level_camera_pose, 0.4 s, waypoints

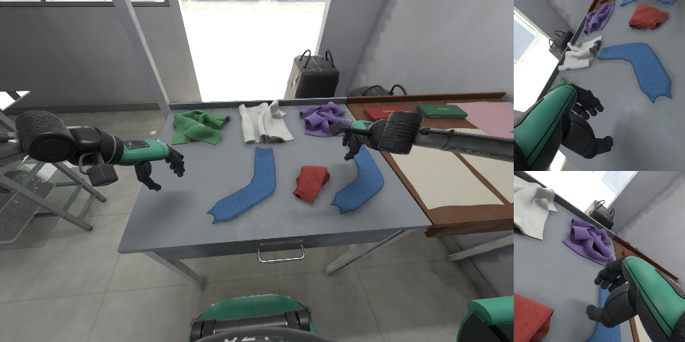R 279 381 398, 6 98 17, 21 -18 96, 36, tips 15 21 124, 21 72 125, 4 72 125, -12 73 122, -28 75 109. L -219 368 274, 1 100 0, -64 0 -77, 45, tips 15 -17 124, 21 -77 125, 4 -77 125, -13 -78 122, -28 -79 109. Base. Head -5 42. Camera 1267, 1 77 63, 100 -1 0
R570595349506598517521482596036t500500500i500500500m500500500r500500500l500500500 L445592318501600500436500423045t500500500i500500500m500500500r500500500l500500500 B500500500 E500500

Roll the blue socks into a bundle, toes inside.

R593600372500600499500501600036 L445592319500600500436500423045 E500501
